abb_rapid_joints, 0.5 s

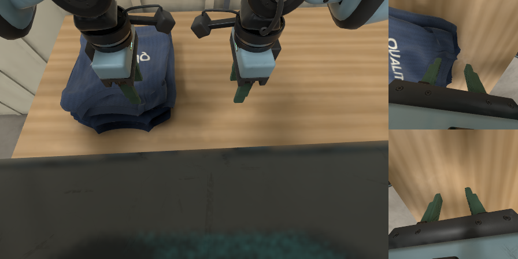R joints 134 33 -103 119 -78 81 -6, 407 -110 986, 1 -1 -100, 100 0 1, 50. L joints 131 33 -99 118 101 -84 -7, 413 112 990, 1 0 -100, -100 0 -1, 50. Torso joints 418. Base. Head -3 66. Camera 168 -3 1302, 41 -2 -91, -5 -100 0
T_ROB_R: MoveAbsJ [134.5,32.6,-103.2,119.0,-77.6,80.5,-6.5], vmax, fine, tool0;
T_ROB_R: g_MoveTo 49.6;
T_ROB_L: MoveAbsJ [131.1,33.5,-98.9,117.9,101.1,-83.9,-7.0], vmax, fine, tool0;
T_ROB_L: g_MoveTo 49.7;
Set_torso [417.8];
Set_base [0.0,0.0,0.0];
Set_head [-2.9,65.8];

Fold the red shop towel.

T_ROB_R: MoveAbsJ [134.5,32.6,-103.1,119.1,-77.6,80.5,-6.4], vmax, fine, tool0;
T_ROB_L: MoveAbsJ [131.2,33.5,-98.9,118.0,101.1,-83.9,-6.9], vmax, fine, tool0;
Set_base [-11.6,-73.3,0.0];
